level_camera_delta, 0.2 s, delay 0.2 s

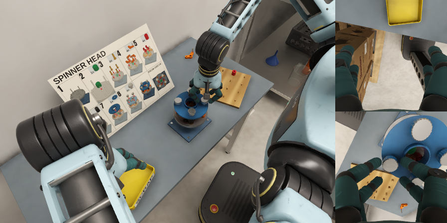R 101 573 454, 1 100 8, -99 0 13, 28, tips 18 -22 131, 19 22 131, -19 22 131, -19 -23 131. L -127 423 110, 0 100 0, 57 0 82, 112, tips 19 66 131, 19 -66 131, -19 -66 131, -19 66 131. Base. Camera 739, -4 82 56, 100 5 0

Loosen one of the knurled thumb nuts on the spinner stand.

R511500493501635500499t500501500i500500500m500500500r500500500 L500500500 B500500500
